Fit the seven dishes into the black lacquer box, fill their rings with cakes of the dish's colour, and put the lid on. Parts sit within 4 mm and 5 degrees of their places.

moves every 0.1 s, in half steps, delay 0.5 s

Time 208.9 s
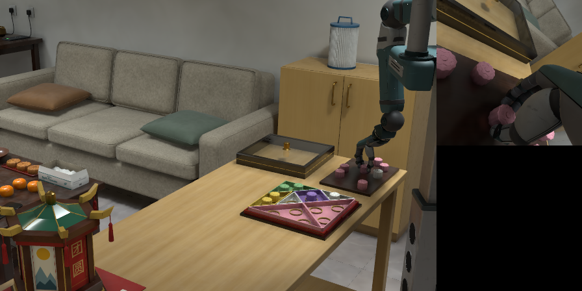C519 R637701764505600502458500591030t516526625i521571626m504571626e646561749

hold
R500480500
R496458498
R479444488500496502500
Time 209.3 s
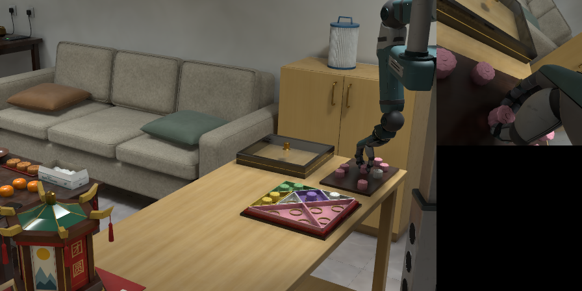C519 R637701764505600502458500591025t516527625i521567625m504567626e646561749

R457444475500490504500
R426452456500482504500
R402464439501476506500
R390476422499472508500
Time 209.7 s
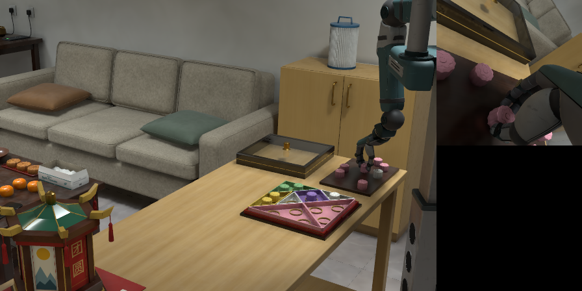C519 R637699764505600502458500591025t516527625i521567625m504567626e646560749

R391484412499472510500
R396490403499472510500
R401494397497470510500
R408498388497470510500
